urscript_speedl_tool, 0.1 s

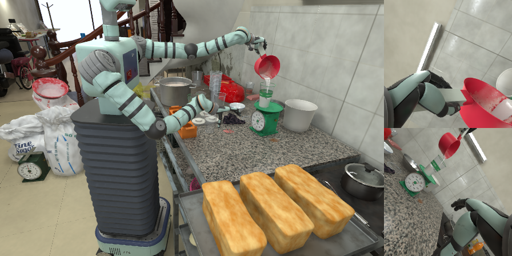R 210 505 1036, 46 89 2, 84 -44 31, 81, tips 13 -23 96, 18 101 97, 3 101 98. L 422 196 1383, 41 78 47, -79 56 -25, 26, tips 13 -18 104, 17 -57 106, 3 -58 105. Base. Camera 731, 1 47 88, 100 -3 0

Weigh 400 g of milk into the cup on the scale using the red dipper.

speedl(in_tool([0.004, 0.001, -0.001, 0.00, 0.00, 0.00]), a=5) # right
rq_move(0) # right
set_thumb([0.000, 0.000, 0.000]) # right
set_index([0.000, 0.000, 0.000]) # right
set_middle([0.000, 0.000, 0.000]) # right
speedl(in_tool([-0.006, 0.000, 0.002, 0.00, 0.00, 0.00]), a=5) # left
rq_move(218) # left
set_thumb([0.000, 0.000, 0.000]) # left
set_index([0.000, 0.000, 0.000]) # left
set_middle([0.000, 0.000, 0.000]) # left
set_base([0.000, 0.000, 0.00])
